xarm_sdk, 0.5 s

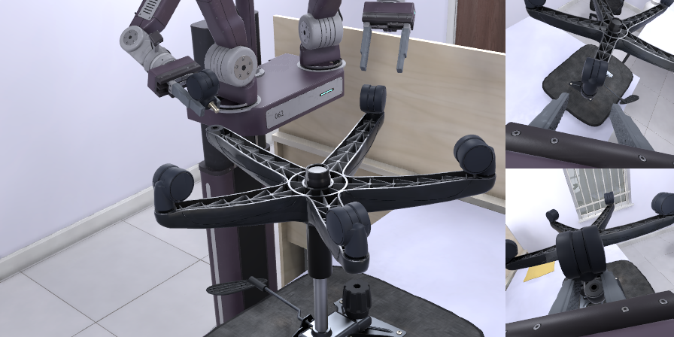R 277 -477 565, 93 -7 -37, -9 -99 -5, 31. L 495 -139 602, 25 -59 -77, -92 -40 0, 70. Camera 1377 -1449 1123, -64 63 -44, 73 68 -6
right.set_servo_cartesian([277.3, -476.9, 565.5, -172.3, -68.2, -12.6])
right.set_gripper_position(240)
left.set_servo_cartesian([494.6, -138.8, 601.7, 179.8, -39.8, -66.2])
left.set_gripper_position(539)

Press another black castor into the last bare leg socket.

right.set_servo_cartesian([278.2, -475.1, 560.3, -171.8, -67.6, -13.1])
right.set_gripper_position(1)
left.set_servo_cartesian([494.6, -138.6, 601.7, 179.8, -39.8, -66.2])
